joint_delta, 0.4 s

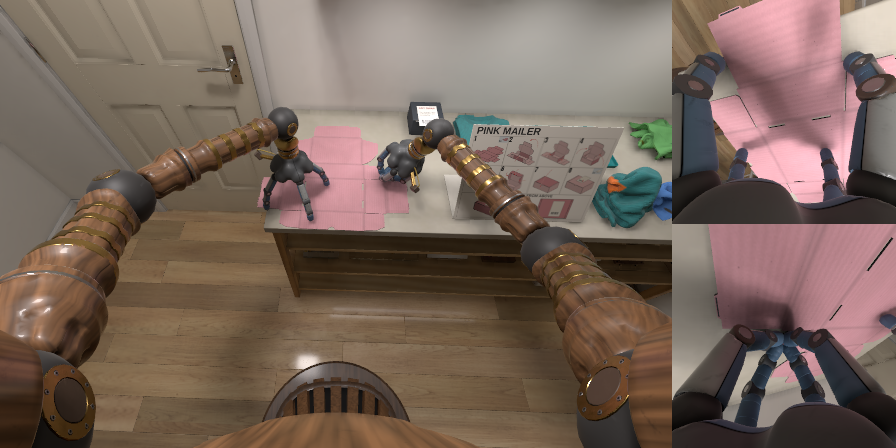R joints 39 48 -73 70 60 -65 -35, 836 -175 840, 27 38 -89, 49 74 46, 5, tips 0 -13 176, 10 0 177, -1 11 178, -12 -2 178. L joints 29 62 -91 72 67 -82 -109, 746 131 843, -6 -3 -100, 89 45 -7, 195, tips 0 110 178, 110 0 179, 0 -110 179, -110 0 179. Torso joints 447. Base. Head 0 58. Camera 108 0 1677, 53 0 -85, 0 -100 0

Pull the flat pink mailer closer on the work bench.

R563484452578524445418495t500512492i481501486m499478484r522500485 L543469488599471482664500t500497502 T501 B500500500
